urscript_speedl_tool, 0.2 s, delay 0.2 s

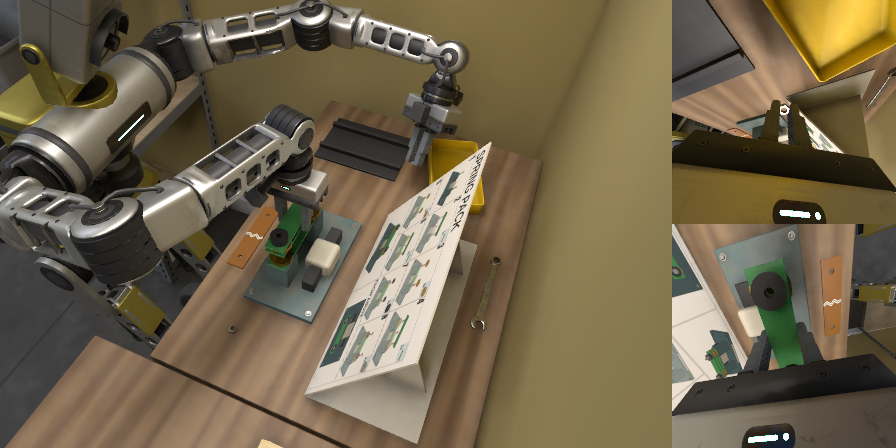R -58 704 582, 0 100 0, -92 0 40, 35. L 182 726 770, -25 87 -43, 57 -23 -79, 12. Base. Camera 823, 2 78 63, 100 -2 0

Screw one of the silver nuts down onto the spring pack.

speedl(in_tool([-0.001, 0.007, 0.003, 0.00, 0.00, 0.00]), a=5) # right
rq_move(196) # right
speedl(in_tool([0.000, 0.000, 0.000, 0.00, 0.00, 0.00]), a=5) # left
rq_move(254) # left
set_base([0.000, 0.000, 0.00])
